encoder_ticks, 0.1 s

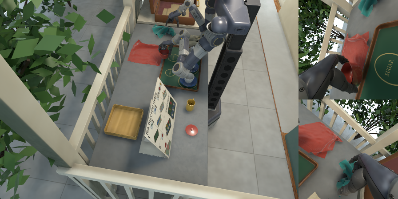R joints 10 -1 19 131 17 -96 -21, 362 -287 151, 0 0 -100, 100 -1 0, 62, tips 15 -6 124, 15 99 125, 6 44 74, -10 40 66, -21 39 60. L joints 25 41 -100 112 -2 -93 41, 391 19 98, 23 36 -90, -84 54 1, 74, tips 15 -1 126, 24 -91 126, 6 -90 125, -10 -42 56, -22 -42 51. Torso joints 630. Base. Camera 321 1305 1270, 9 -57 -82, -99 -15 0
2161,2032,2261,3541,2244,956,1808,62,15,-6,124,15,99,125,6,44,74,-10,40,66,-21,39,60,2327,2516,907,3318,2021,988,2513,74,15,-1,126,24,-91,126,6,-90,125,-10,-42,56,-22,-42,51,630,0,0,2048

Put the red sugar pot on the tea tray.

2161,2034,2261,3542,2244,953,1808,62,15,-6,124,15,98,125,6,44,73,-10,40,65,-22,39,59,2287,2497,859,3342,1993,981,2525,60,16,-15,127,23,-80,126,7,-84,124,-10,-42,57,-22,-42,51,629,0,0,2048
